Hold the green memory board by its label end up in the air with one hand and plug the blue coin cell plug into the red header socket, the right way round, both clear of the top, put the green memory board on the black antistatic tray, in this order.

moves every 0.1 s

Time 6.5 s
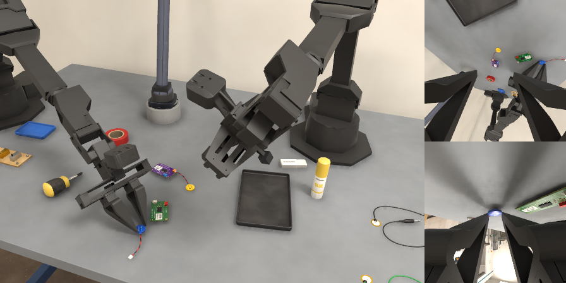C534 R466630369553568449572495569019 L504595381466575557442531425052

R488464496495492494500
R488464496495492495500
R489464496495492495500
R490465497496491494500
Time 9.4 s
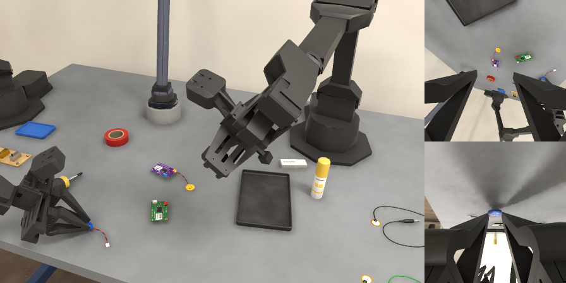C534 R442629371577562514480502598019 L504595381466575557442531425052

hold
hold
hold
R503492498498500499514
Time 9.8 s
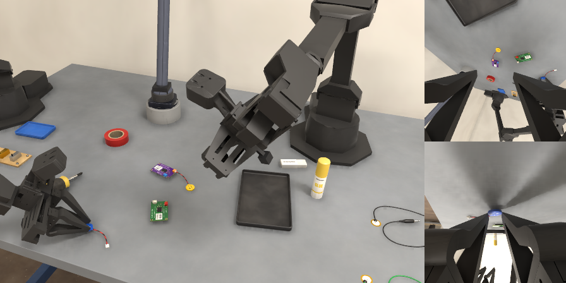C534 R442629371577563514481502598019 L504595381466575557442531425052

hold
hold
hold
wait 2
R503477497496500499500 L496496500499502502500
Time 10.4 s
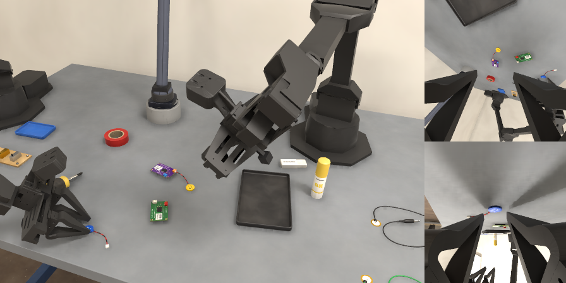C534 R442629371577563514481502598033 L504595381466575557442531425052

R503463496495500498500 L493498500499504503500
R501456496495502498500 L489502500499508505500
R498448495495505498485 L486506500499511507500
R495442495495509497500 L482511500499515508500
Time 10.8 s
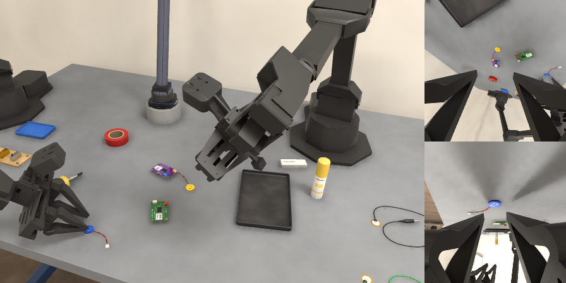C534 R441626371576563513483501599027 L501597381467573560435529429052

R491443494495513497500 L479515501500518510500
R487447492496518497500 L475517502500520511500
R485450492496522497500 L473518503500521511500
R483454492496525497500 L472518502500522511500
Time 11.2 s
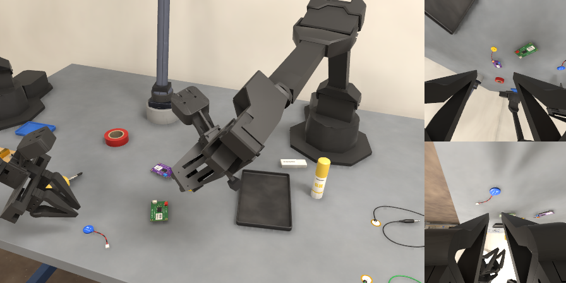C534 R438619370577563502498500600018 L496603381472571565422523442052

R483456493496526497500 L473518502500523511500
R483458494497526497500 L473519502500523512500
R484459494497526497500 L474519502500522512500
R484459495497526497500 L473521502500521511500
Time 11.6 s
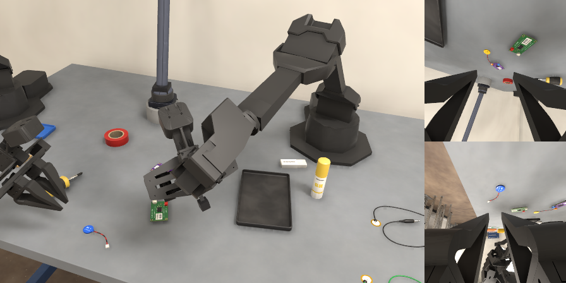C534 R432614368574564479528499596018 L487611382482567572407512465052

R485459496496526497500 L473523502499520510500
R485460497496526497500 L473525502499518509500
R484461497496525497500 L474526503499516508500
R484462498496525497500 L477524502499513507500
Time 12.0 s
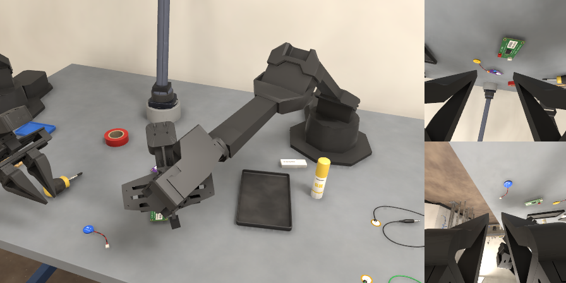C534 R428611368567564463550497586018 L481619382490566574402505482052

R484463498496524498500 L480521502500510506500
R486464499496521498500 L484515501500507505500
R488465499496517498500 L488509500
R491468499495513498500 L492503500499503503500
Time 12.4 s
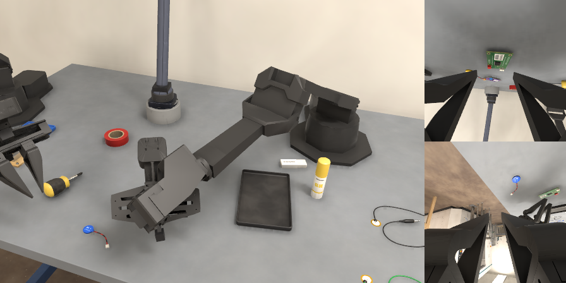C534 R422607367555565448571496570018 L476627382494565576401502490052

R494470499495509498500
hold
R499474500
hold
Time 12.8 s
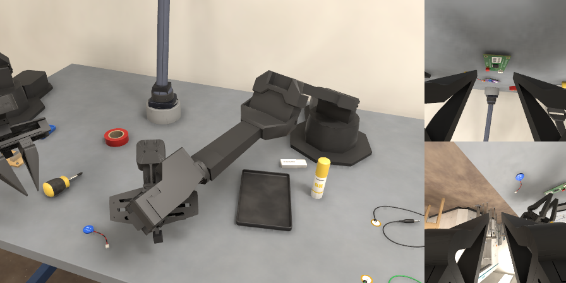C534 R421606367552565444575496566018 L475628382494565576400501491052

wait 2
L499496497
L500499495
L500503493
L500505492498500502500
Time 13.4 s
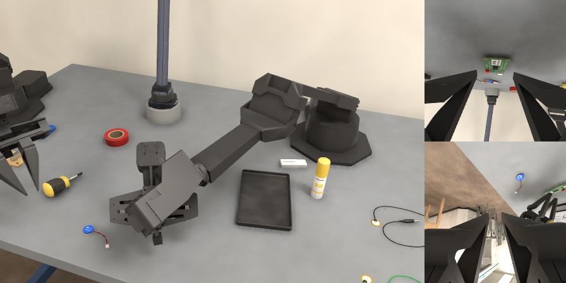C534 R421606367552565444575496566018 L475629382494565576400501491052

L499505492
L499503493
L498500495
hold
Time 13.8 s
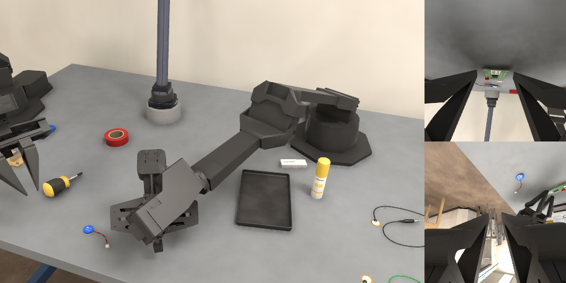C534 R421606367552565444575496566018 L475632381494565575400501491052

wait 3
L499494497498500502494
L500494497498500501472
L500494497
hold
hold
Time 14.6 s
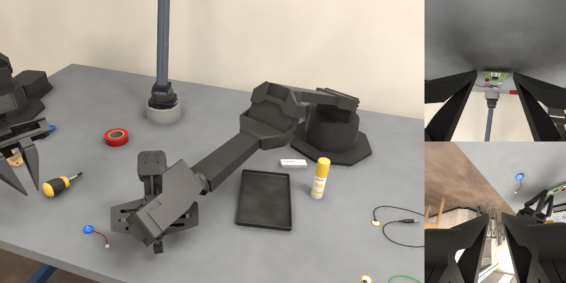C534 R421606367552565444575496566018 L476633381494566575400501491052

hold
hold
hold
hold
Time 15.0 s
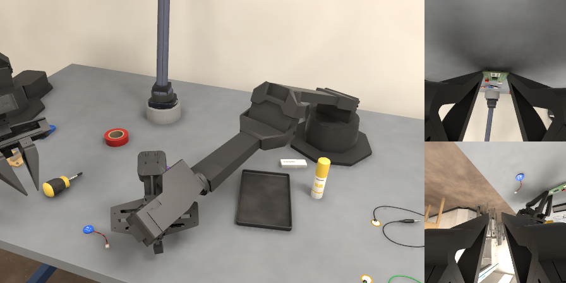C534 R421606367552565444575496566018 L476633380494566575400501491034

L500491497
L498479497498499502500
L497466496497497504500
L497456495497494504500
L498447494497491505500
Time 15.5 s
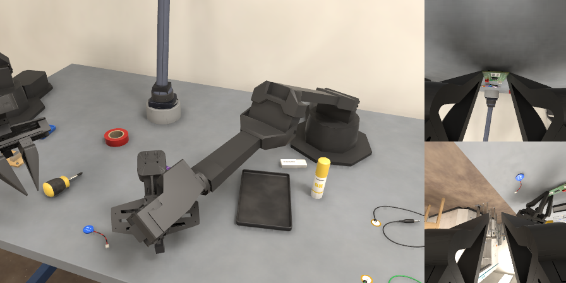C534 R421606367552565444575496566018 L476632381493565576401502489034

L499441494497487504500
L500440494497484504500
L502442494498481503500
L503444494498478503500
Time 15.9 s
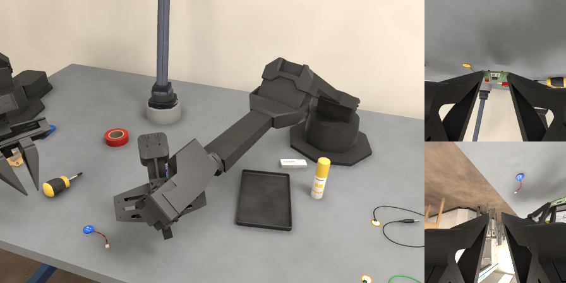C534 R421606367552565444575496566018 L476622380483565574403503475034

L504447494498476503500
R502477499 L504449493498475502500
R505485497496502499500 L504450493498475502500
R511494494498504499500 L504451493499474502500
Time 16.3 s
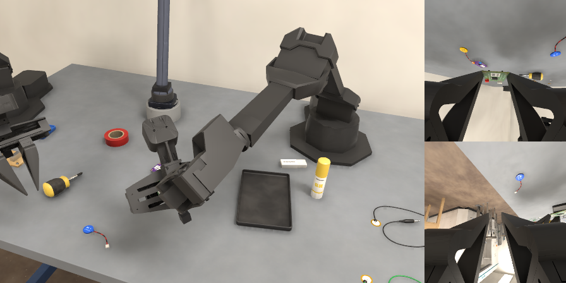C534 R421606367552565444575496566018 L478613378466564569413506451034

R519499492499508499500 L504453493499474502500
R527503491499510499500 L505454493499474502500
R531505492499510500500 L505455493499475502500
R532504493499509500500 L506455494498475502500
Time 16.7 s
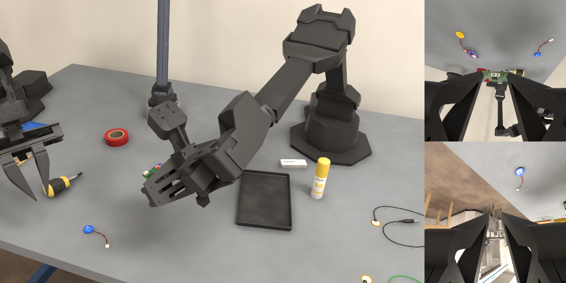C534 R425608365547566441582494557018 L479607377452563561427509432034

R531503494498508501500 L506455494498474502500
R530504494498509501500 L506455495498474502500
R534508493498511501500 L506456495499474502500
R539514492498513501500 L506457495499475502500
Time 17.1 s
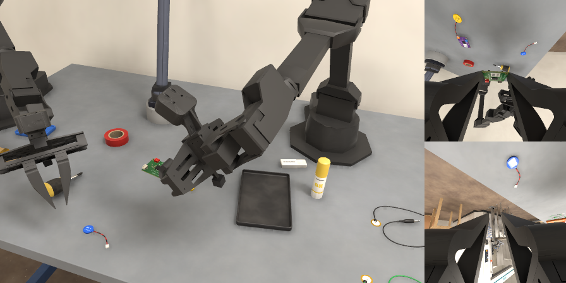C534 R435612364538567436589492545018 L481599375438564545451513414034

R542520491498513501500 L507457496499475502500
R541524491498511502500 L507456496499475502500
R535524492498508502500 L508456496498475501500
R528521493498506501500 L508457497498475501500
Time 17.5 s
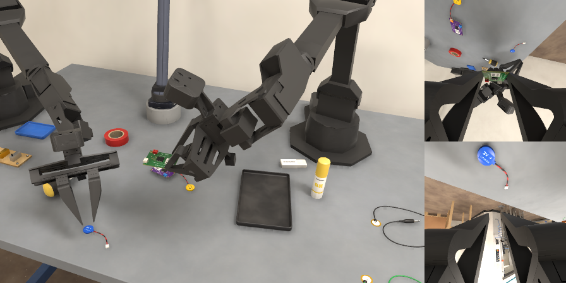C534 R446621362528568432595493532018 L483592373429564529475516404034

R521515494498504500500 L508458497498475501500
R516508495 L508459498498475501500
R511501496 L508459499498475501500
L508460499499475501500
